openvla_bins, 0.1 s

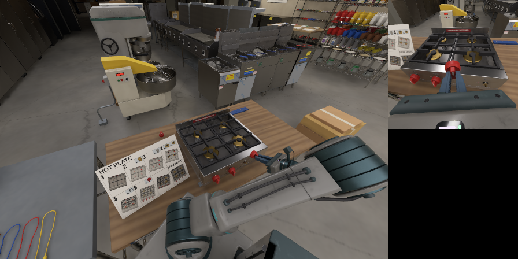R 335 145 757, -54 -14 83, 79 -43 44, 11. Base. Head -53 43. Camera 860, 0 -74 -68

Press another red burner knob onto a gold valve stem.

132 145 140 128 133 135 0 128 128 128 128 128
